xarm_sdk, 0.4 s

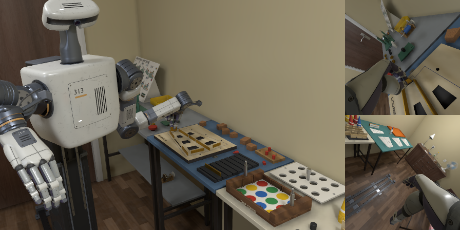R 445 -368 369, 0 0 -100, 100 0 0, 96, tips 15 -12 123, 21 106 124, 4 106 125, -13 107 122, -28 104 102. L -82 665 49, -15 -8 -99, 87 -48 -9, 0, tips 15 -41 123, 24 -54 125, 6 -53 125, -10 -43 56, -22 -41 51. Base. Camera 1075 -665 751, -62 71 -34, 76 65 -5
right.set_servo_cartesian([444.7, -368.1, 368.8, 180.0, 0.0, 90.0])
right.set_gripper_position(850)
right.move_thumb(14.9, -12.0, 123.1)
right.move_index(21.1, 105.6, 124.2)
right.move_middle(3.9, 106.3, 125.3)
right.move_ring(-12.5, 106.7, 121.6)
right.move_little(-28.1, 104.4, 102.2)
left.set_servo_cartesian([-82.4, 664.6, 49.0, -174.6, 8.2, 62.2])
left.set_gripper_position(0)
left.move_thumb(15.4, -41.4, 123.2)
left.move_index(23.8, -53.5, 125.0)
left.move_middle(5.7, -53.0, 124.6)
left.move_ring(-10.0, -42.9, 55.6)
left.move_little(-21.9, -41.5, 51.0)
base.move(0.0, 0.0, 0.0)

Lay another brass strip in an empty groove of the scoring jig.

right.set_servo_cartesian([444.5, -368.3, 368.8, 180.0, 0.0, 90.0])
left.set_servo_cartesian([-80.8, 667.0, 41.3, -175.0, 7.9, 61.6])
left.move_thumb(21.7, -86.5, 91.2)
left.move_index(16.8, -26.6, 109.0)
left.move_middle(4.3, -29.2, 108.0)
left.move_ring(-10.1, -43.1, 55.2)
left.move_little(-21.2, -40.7, 51.7)
